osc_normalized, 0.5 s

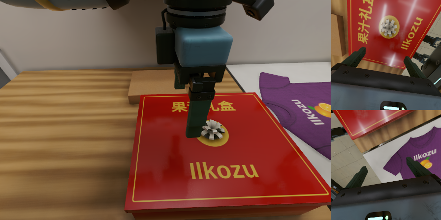R 378 -371 189, -1 0 -100, 98 -18 -1, 110. L 421 -48 184, 0 -1 -100, -100 -4 0, 109. Base. Head -3 43. Camera 229 -4 348, 73 -4 -68, -5 -100 0

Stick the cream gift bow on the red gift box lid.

[0.000, 0.000, 0.000, 0.000, 0.000, 0.000, -1.00, -0.068, 0.504, 0.044, 0.006, -0.006, 0.105, -0.97, 0.000, 0.000, 0.000, 0.000, 0.000]
